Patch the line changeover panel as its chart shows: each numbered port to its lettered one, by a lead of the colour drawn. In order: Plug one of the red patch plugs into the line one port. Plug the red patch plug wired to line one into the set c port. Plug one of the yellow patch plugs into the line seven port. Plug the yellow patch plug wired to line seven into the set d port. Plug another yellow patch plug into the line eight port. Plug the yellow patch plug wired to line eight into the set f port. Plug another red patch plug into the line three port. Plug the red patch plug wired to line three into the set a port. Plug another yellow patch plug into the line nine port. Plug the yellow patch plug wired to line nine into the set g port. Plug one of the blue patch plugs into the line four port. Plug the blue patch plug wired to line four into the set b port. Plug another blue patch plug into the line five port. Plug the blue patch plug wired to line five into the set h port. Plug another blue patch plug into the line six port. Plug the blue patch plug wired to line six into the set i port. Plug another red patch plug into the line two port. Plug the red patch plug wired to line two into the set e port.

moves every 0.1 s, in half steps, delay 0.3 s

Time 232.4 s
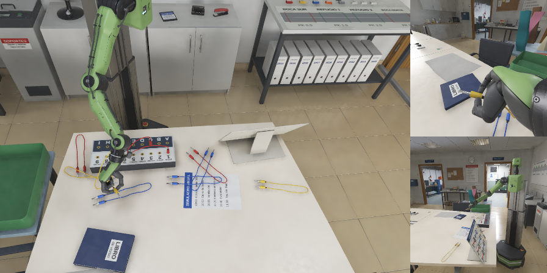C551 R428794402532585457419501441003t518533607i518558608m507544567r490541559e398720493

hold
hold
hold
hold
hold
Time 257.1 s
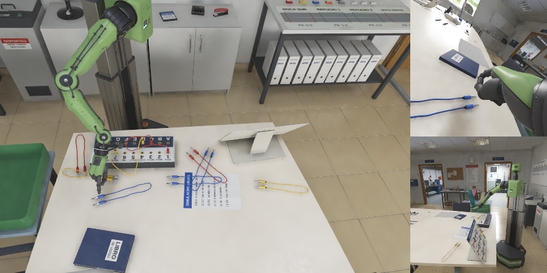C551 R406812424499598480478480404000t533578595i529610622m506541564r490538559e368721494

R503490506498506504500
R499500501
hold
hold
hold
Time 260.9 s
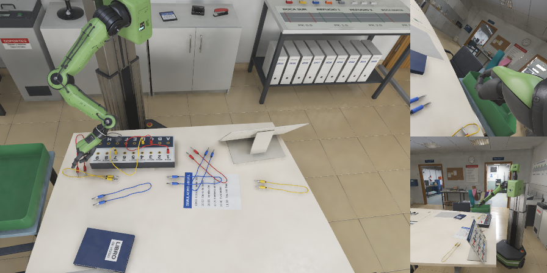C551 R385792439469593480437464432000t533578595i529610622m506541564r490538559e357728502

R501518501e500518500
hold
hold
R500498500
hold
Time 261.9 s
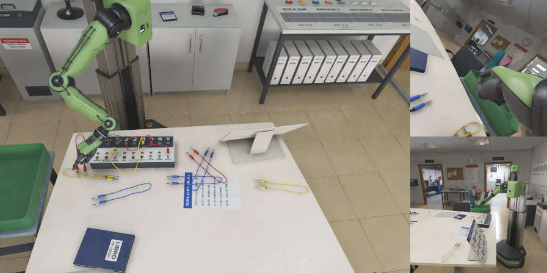C551 R385796439469593480436464432000t533578595i529610622m506541564r490538559e357731502

R586544507529516487500
R596538512533516488500
R601528517534516490500
R595518526534518493500
R575516539533516497500
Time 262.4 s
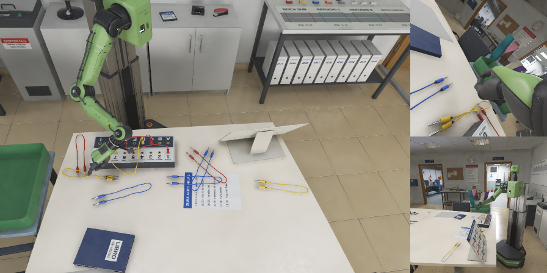C551 R403807441477597505425485436000t533578595i529610622m506541564r490538559e376746504

R552518547528510501500
R533516543521506502500
R522512532516504502500
R511506517
R505502506503500500500
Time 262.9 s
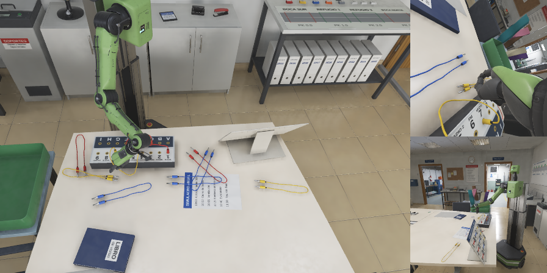C551 R424812452483592536416506445000t533578595i529610622m506541564r490538559e403752502

hold
hold
hold
hold
R499516499
R496534498500502497500
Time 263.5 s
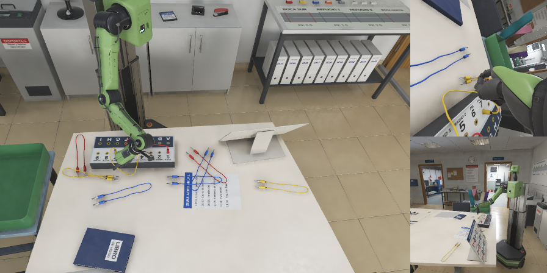C551 R426813455483589541416508447000t533578595i529610622m506541564r490538559e407752503

R497554500502502496500
R499566499502500493500
R499562499500500492500
R499550499
R497536494500502494500
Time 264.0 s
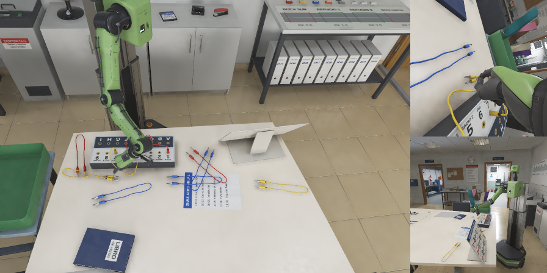C551 R425822455485589543415511448000t533578595i529610622m506541564r490538559e409752503

R495526489
R486514483
R478504479
R472500479
R471498481
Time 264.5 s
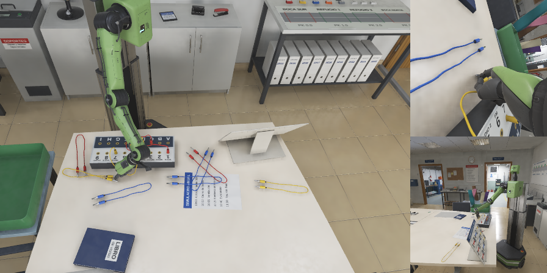C551 R424833453490589544416516449000t533578595i529610622m506541564r490538559e416751502

R475492485500500503500
R482486490498500504500
R490476495500500506500
R501464501500500506500
R507452504498500507500
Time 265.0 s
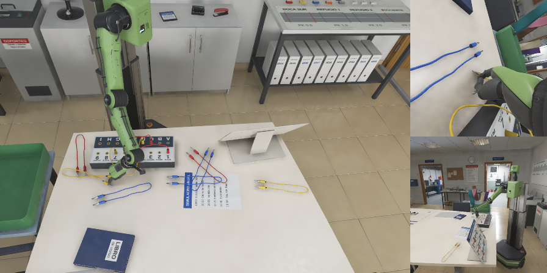C551 R417833448489589543415514449000t533578595i529610622m506541564r490538559e416747498

R507446504500500508500
R506452503
R506464503501500504500
R503482503
hold
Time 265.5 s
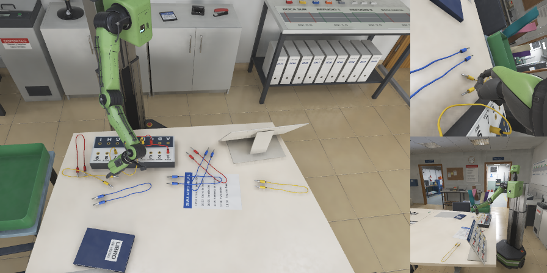C551 R418821448483589542415508448000t533578595i529610622m506541564r490538559e410749499

hold
hold
hold
R491512508
R483526516499498501500
R472542523
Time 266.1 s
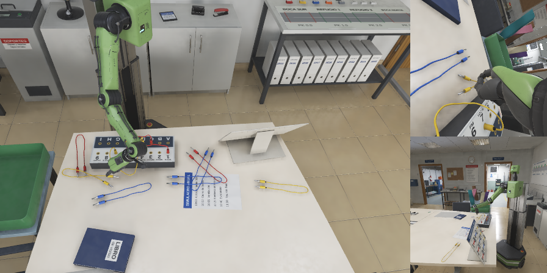C551 R418818449482588543415507448000t533578595i529610622m506541564r490538559e408749499

R469552526
R480552516501502499500
R493544504502502496500
R500532492500500494500
R498522483500500494500
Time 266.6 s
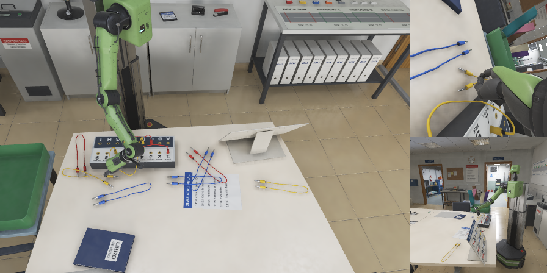C551 R412828454481588543415506448000t533578595i529610622m506541564r490538559e405752503

R494508473500500494500
R493500466497500494500
R494496464497498494500
R495494469499498493500
R499486479499500499500
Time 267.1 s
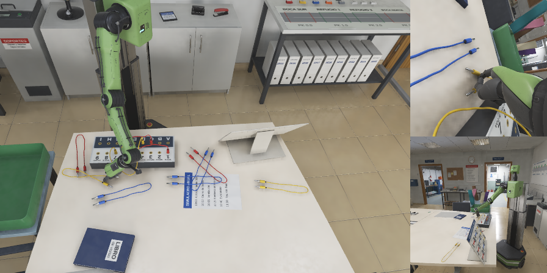C551 R411834449486589543415511448000t533578595i529610622m506541564r490538559e412749500

R500474492500500503500
R501466501500500508500
R503460509501502510500
R502462511501502510500
R503468509501500507500
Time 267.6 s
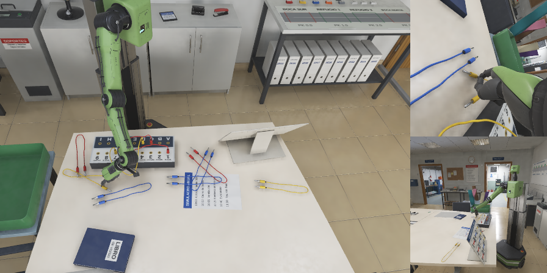C551 R411830443486589543416512448000t533578595i529610622m506541564r490538559e414745495

R501480504
hold
hold
hold
R498498483487496495500
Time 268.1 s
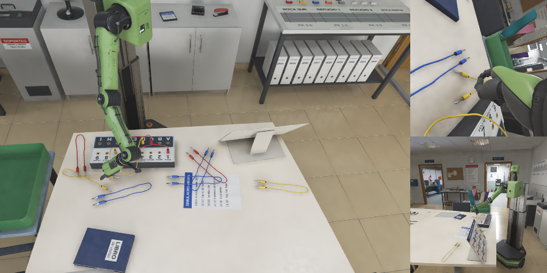C551 R411822445481588543415507448000t533578595i529610622m506541564r490538559e408748497

R497492465473490492500
R497480448461482487500
R499468438451474483500
R503454439450470481500
R507448449455472482500
R510454466467476485500
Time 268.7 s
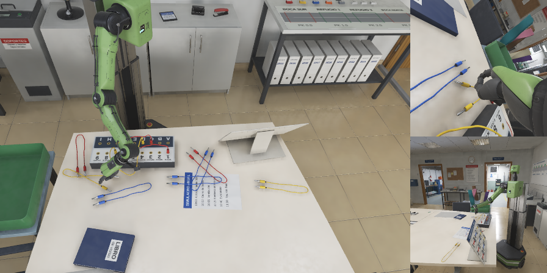C551 R411820437483595525419502441000t533578595i529610622m506541564r490538559e400749499

R509466480479482489500
R507482490489490494500
hold
hold
hold
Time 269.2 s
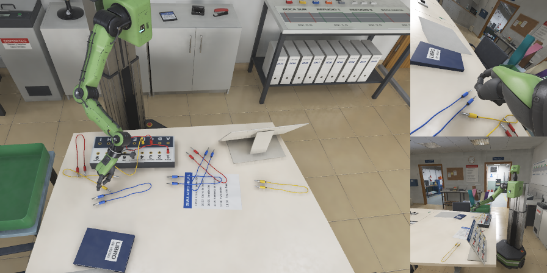C551 R413808424497599488435488425000t533578595i529610622m506541564r490538559e380746501

Rt500498502i499500500
Rt499484516i496499501m500500502
Rt494457530i491498502m500501505r500501502
R500498500t489432528i489496502m501501507r500501504
Rt486429513m501501506r500502506
Rt487449500i495497501m500502505r500502506
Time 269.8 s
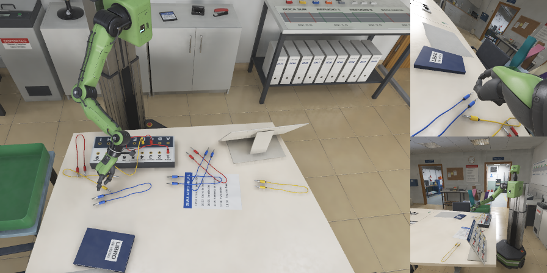C551 R413808424498599486436488424000t532570604i526610622m506541565r490538559e379745501

Rt492474495m500502504
hold
hold
B497500495
B489500481
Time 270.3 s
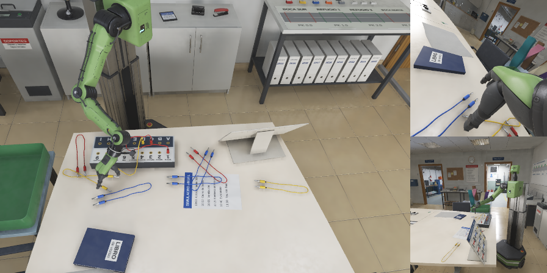C551 R413808424498599486436488424069t516490623i515605624m506543574r490540566e379745501

R497500503 B480501463
B473501450
R490498504 B471501448
B475501456
B484501471
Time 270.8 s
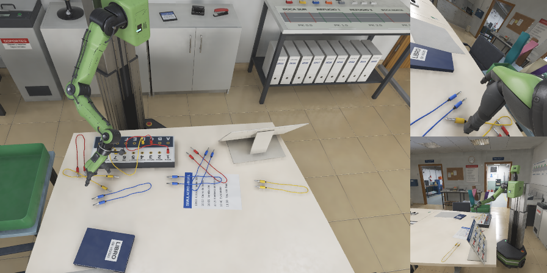C551 R395808427496599486430488430071t515488623i515605624m506543574r490540566e370745506

R510500496
R510500496
hold
hold
hold
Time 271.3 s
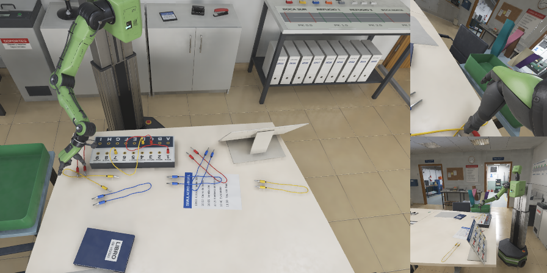C551 R368808436496599486423488438071t515488623i515605624m506543574r490540566e349745519

hold
hold
hold
hold
hold
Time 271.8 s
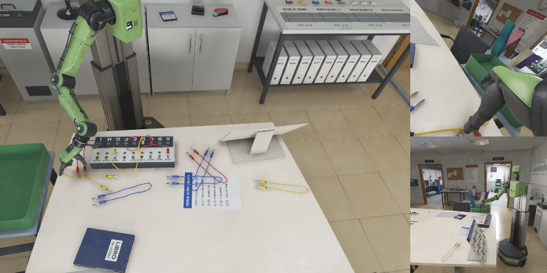C551 R369808436495599487423488438071t515488623i515605624m506543574r490540566e349745518

hold
hold
hold
R504506493495492494500t500514502i500492502
R506514483489484488500t500517500i500489502
